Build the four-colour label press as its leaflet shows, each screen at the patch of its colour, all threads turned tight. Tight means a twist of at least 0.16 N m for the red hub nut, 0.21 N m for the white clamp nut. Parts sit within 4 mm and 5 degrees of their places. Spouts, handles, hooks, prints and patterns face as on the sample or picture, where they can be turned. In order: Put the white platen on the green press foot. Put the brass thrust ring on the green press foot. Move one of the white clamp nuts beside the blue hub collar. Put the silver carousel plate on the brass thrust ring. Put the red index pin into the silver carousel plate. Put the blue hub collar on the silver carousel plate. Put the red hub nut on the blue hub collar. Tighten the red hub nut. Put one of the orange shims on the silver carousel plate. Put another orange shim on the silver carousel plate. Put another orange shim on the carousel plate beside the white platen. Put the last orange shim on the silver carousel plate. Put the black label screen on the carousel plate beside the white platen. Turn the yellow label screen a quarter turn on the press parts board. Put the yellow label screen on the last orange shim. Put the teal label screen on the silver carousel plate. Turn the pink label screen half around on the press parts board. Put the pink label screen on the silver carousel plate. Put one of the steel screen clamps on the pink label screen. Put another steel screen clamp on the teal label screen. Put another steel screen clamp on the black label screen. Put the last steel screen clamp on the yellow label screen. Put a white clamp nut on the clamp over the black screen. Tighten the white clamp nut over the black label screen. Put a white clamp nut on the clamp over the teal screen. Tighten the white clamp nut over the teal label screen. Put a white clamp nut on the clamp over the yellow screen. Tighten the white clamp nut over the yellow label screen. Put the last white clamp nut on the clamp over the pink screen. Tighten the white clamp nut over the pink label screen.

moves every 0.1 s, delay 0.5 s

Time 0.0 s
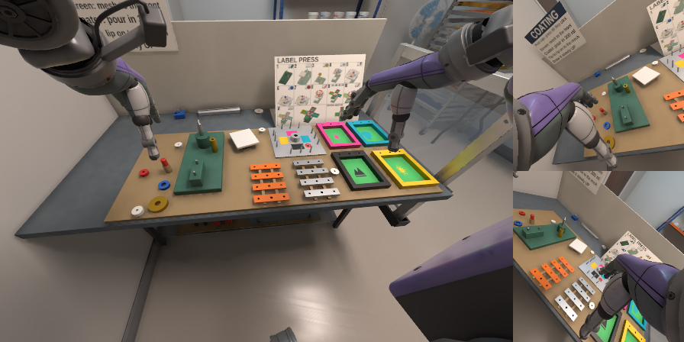C547 R554546325500600500462500592096t515488623i521606624m504606625r487607622e613547277 L451544317500600500538500407096t515512623i521394624m504394625r487393622e397511255 E478547

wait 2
Li501500500r500511501
Li502500500m501500500r500542494
Li502500500m502500500r502563467
Lr503549448
Lr502521457
Lr501502478
Lr500500492
hold
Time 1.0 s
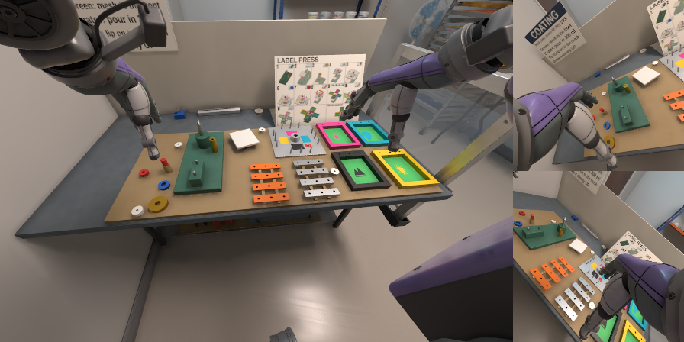C547 R554546325500600500462500592096t515488623i521606624m504606625r487607622e613547277 L451544317500600500538500407096t515512623i522395624m505394625r487425619e397511255 E478547

hold
Ri501500500r500489501
Ri502500500m501500500r500458494
Ri502500500m502500500r502437467
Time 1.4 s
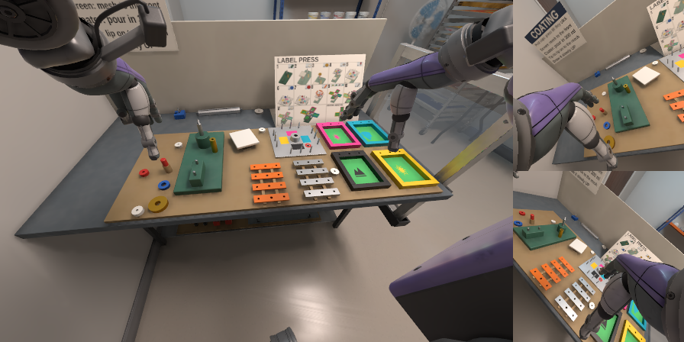C547 R554546325500600500462500592096t515488623i521606624m504606625r487607622e613547277 L451544317500600500538500407096t515512623i523394624m506394625r490460568e397511255 E478547

Rm502500500r503451448
Rr502480459
Rr501497481
Rr500499493
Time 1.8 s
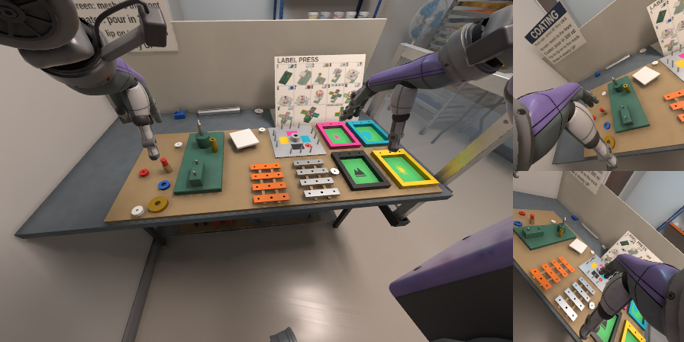C547 R554546325500600500462500592096t515488623i522605624m504606625r487598623e613547277 L451544317500600500538500407096t515512623i523394624m506394625r490460566e397511255 E478547

Rr500500495
Rr500501496 E510502
E534505
E561509
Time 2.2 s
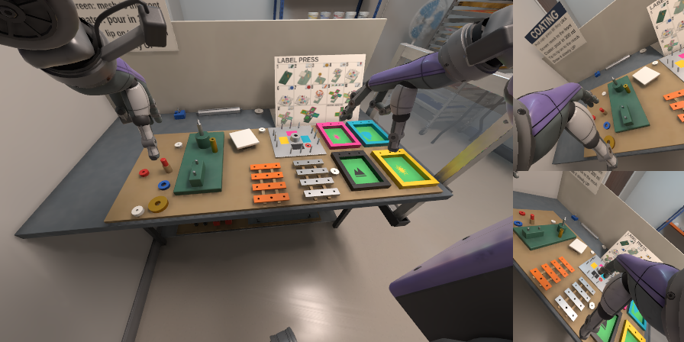C547 R554546325500600500462500592096t515488623i523606624m506606625r490540573e613547277 L451544317500600500538500407096t515512623i523394624m506394625r490460566e397511255 E478547

E576511
E569510
hold
hold
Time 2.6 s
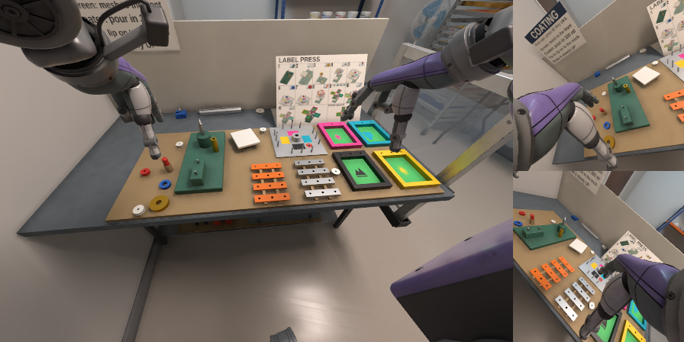C547 R555546324500600500463500593096t515488623i523606624m506606625r490540566e614547275 L452544318500600500536500407096t515512623i523394624m506394625r490460566e397511257 E479547

hold
hold
hold
hold
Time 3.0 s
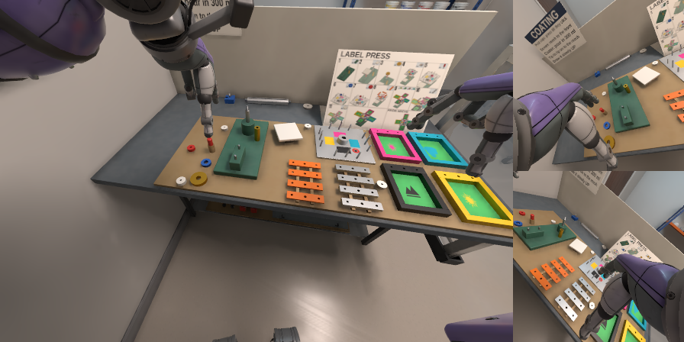C550 R579545305500600500491500600096t515488623i523606624m506606625r490540566e622546241 L478543328500600500509500400096t515512623i523394624m506394625r490460566e408510284 E495549

hold
B502499497
B510494487
B523485472
B535477457
B544470446
